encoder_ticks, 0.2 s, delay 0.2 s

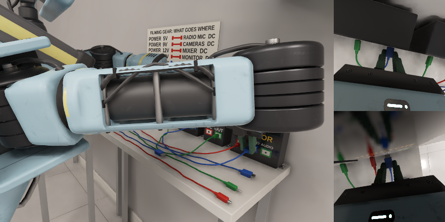R joints 135 55 -110 96 -97 66 -136, 612 -338 50, 38 -1 -93, -1 -100 0, 19. L joints 131 -9 -107 58 -91 71 -112, 627 -84 51, 37 1 -93, 0 -100 -1, 19. Torso joints 379. Base. Camera 20 -603 309, 65 71 -25, 75 -66 5
3585,2669,794,3140,945,2795,503,19,3533,1951,825,2711,1018,2861,776,19,379,0,0,2048

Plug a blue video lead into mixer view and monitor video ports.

3577,2649,798,3103,963,2799,480,0,3533,1952,823,2713,1012,2857,784,0,379,0,0,2048
